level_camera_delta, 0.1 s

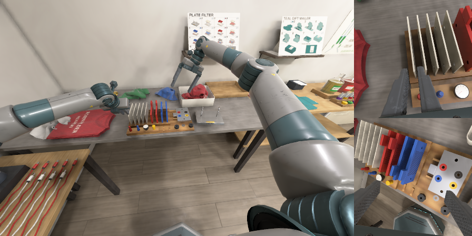R 28 352 700, -44 89 -11, 85 46 28, 120. L -320 455 575, -7 82 57, 99 0 11, 17. Base. Head -18 41. Camera 612, 0 66 75, 100 0 0

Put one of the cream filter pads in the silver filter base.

R500500500 L499506502 B500500500
